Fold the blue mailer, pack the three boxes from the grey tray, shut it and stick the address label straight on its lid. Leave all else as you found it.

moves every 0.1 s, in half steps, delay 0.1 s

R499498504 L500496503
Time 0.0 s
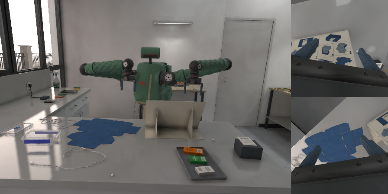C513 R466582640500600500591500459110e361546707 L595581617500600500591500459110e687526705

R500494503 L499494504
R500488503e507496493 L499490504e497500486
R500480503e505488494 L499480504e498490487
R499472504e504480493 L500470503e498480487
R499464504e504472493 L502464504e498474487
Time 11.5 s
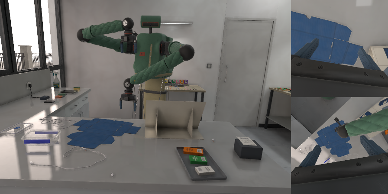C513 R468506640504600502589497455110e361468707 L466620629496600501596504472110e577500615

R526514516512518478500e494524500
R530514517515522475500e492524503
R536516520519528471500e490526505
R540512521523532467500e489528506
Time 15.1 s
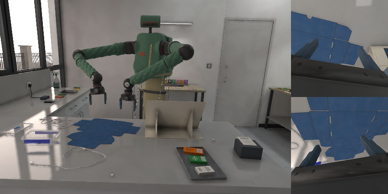C513 R405612633508596472599491495110e334514747 L466620629496600501596504472110e576500615

R478532559530522500500
R482526552527518500500
R487518543521516501500
R491510533516512501500
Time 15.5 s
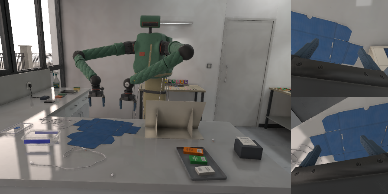C513 R400619644505600492597493478110e334516748 L466620629496600501596504472110e576500615

R494508524513508501500
R498502514507504501500
hold
hold
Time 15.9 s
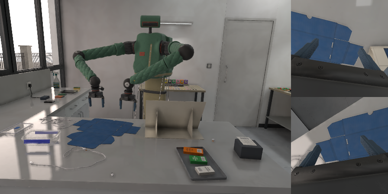C513 R398620648504600499596495473110e334517749 L466620629496600501596504472110e576500615

hold
R503498500
hold
R504496501
R506494503
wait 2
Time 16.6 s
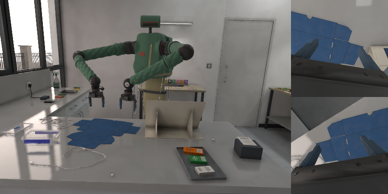C513 R399620648504600499596495472110e334517749 L466620629496600501596504472110e576500615

hold
R503514500 L503514500
R503536500 L503536500
R503562500 L504562501
R503582500 L503582500e470560505
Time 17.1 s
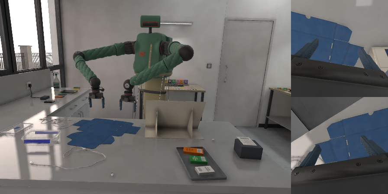C513 R399622648504600499596495472110e334519748 L466622629496600501596504472110e576503616

R503588500 L503590500e466562507
R503584503 L501584501500500500500e468560508
R503566503499502501500 L504568501e476552508
R503546503 L503546503e480538506
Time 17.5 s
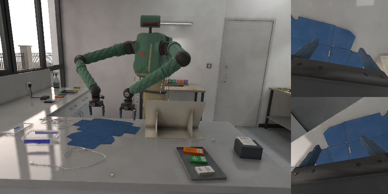C513 R399642648504600499596495472110e338528745 L466642628496600501596504472110e571514617

R503528503 L503528503e482528505
R503520503 L501520501e485524505
R503512500 L503514500e489516503
R503508500 L503508500
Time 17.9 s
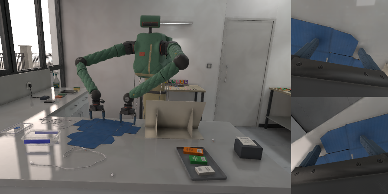C513 R399650648504600499596496472110e340532744 L466650629496600501596504472110e569519618

hold
hold
R506504500 L499504501
R510502498 L494502503
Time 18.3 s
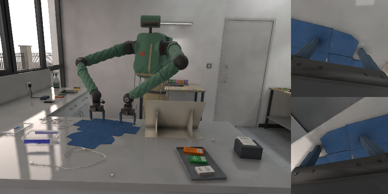C513 R399651648502600499596497471110e341533743 L466650629497600501596503472109e568519618

R515500498 L489500506
R520498496 L485498508
R518496498 L488496508502500504500
R514492500 L492492506
